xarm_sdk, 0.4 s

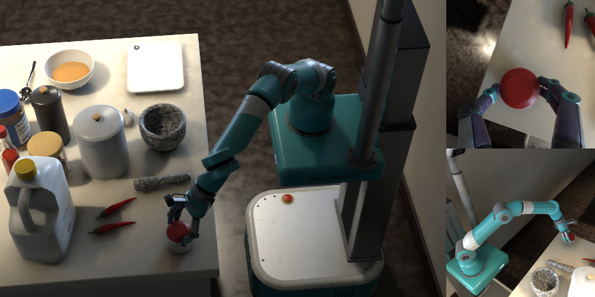R 461 435 54, 48 17 -86, 35 -94 0, 54, tips 0 -37 122, 10 31 122, -10 32 123. Camera 413 1417 1490, -4 -65 -76, -100 8 -2
arm.set_servo_cartesian([460.6, 435.5, 53.8, 179.7, -30.3, 20.3])
arm.set_gripper_position(431)
arm.move_thumb(0.0, -36.8, 121.8)
arm.move_index(9.7, 30.7, 122.5)
arm.move_middle(-9.7, 31.8, 122.8)

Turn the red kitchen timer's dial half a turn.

arm.set_servo_cartesian([460.0, 436.1, 46.6, 180.0, -29.8, 3.8])
arm.set_gripper_position(311)
arm.move_thumb(0.0, -6.0, 114.0)
arm.move_index(9.7, 7.0, 116.7)
arm.move_middle(-9.7, 7.2, 117.0)
